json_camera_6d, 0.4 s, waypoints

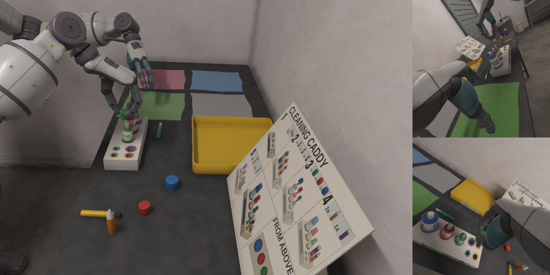R -246 -84 923, -5 84 54, 100 3 4, 11, tips 22 43 153, 30 74 154, 6 75 154. L -265 -220 1271, 9 94 34, -52 -25 82, 119, tips 21 14 152, 30 -130 154, 6 -130 154. Base. Camera 611, 6 -84 -54
{"right": {"position": [-0.246, -0.084, 0.923], "rotation": [-0.018, -0.544, 0.839, 0.998, 0.034, 0.044], "gripper": 0.011, "thumb": [0.022, 0.043, 0.153], "index": [0.030, 0.074, 0.154], "middle": [0.006, 0.075, 0.154]}, "left": {"position": [-0.265, -0.220, 1.271], "rotation": [-0.850, 0.251, -0.463, -0.519, -0.249, 0.818], "gripper": 0.119, "thumb": [0.021, 0.014, 0.152], "index": [0.030, -0.130, 0.154], "middle": [0.006, -0.130, 0.154]}, "base": [0.000, 0.000, 0.000]}

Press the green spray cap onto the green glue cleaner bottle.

{"right": {"position": [-0.247, -0.090, 0.959], "rotation": [-0.018, -0.543, 0.839, 0.999, 0.033, 0.043], "gripper": 0.000, "thumb": [0.023, 0.064, 0.146], "index": [0.029, 0.060, 0.149], "middle": [0.006, 0.067, 0.151]}, "left": {"position": [-0.265, -0.220, 1.271], "rotation": [-0.850, 0.251, -0.463, -0.519, -0.248, 0.818], "gripper": 0.119, "thumb": [0.021, 0.014, 0.152], "index": [0.030, -0.130, 0.154], "middle": [0.006, -0.130, 0.154]}, "base": [0.000, 0.000, 0.000]}
